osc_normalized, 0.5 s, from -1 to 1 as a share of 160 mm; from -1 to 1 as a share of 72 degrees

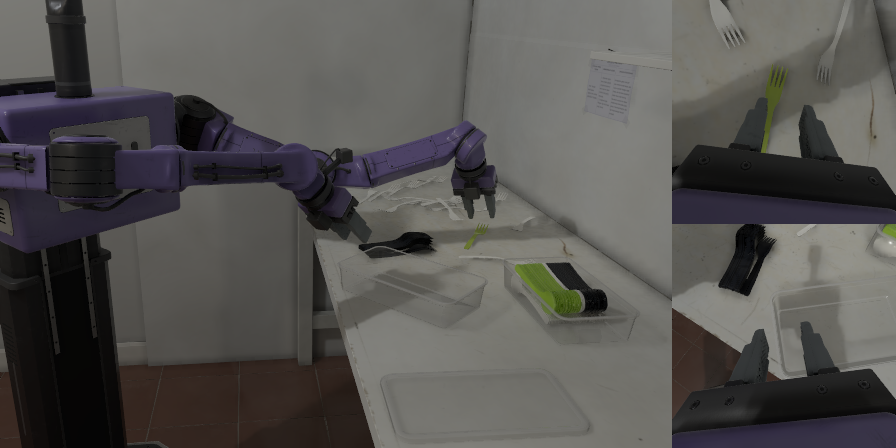R 483 290 961, 16 68 -71, 99 -9 13, 40. L 558 711 917, 5 49 -87, 96 22 18, 40. Camera 1124 -630 1362, -57 76 -32, 80 60 2

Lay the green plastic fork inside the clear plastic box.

[0.000, 0.014, -0.021, 0.000, 0.000, 0.000, 0.15, 0.007, 0.011, -0.026, 0.000, 0.000, 0.000, 0.16]
